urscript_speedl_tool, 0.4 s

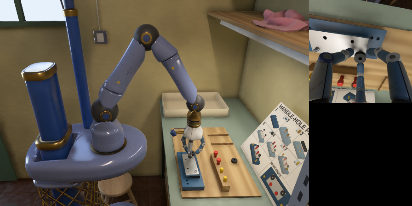R 167 668 823, 0 100 0, 35 0 94, 36, tips 0 -25 147, 22 13 147, -23 13 147. Base. Camera 744, 0 45 89, 100 1 0

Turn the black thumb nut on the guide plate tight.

speedl(in_tool([0.000, -0.001, -0.002, 0.00, 0.00, -2.24]), a=5)
rq_move(192)
set_thumb([0.000, 0.000, 0.000])
set_index([0.000, 0.000, 0.000])
set_middle([0.000, 0.000, 0.000])
set_base([0.000, 0.000, 0.000])
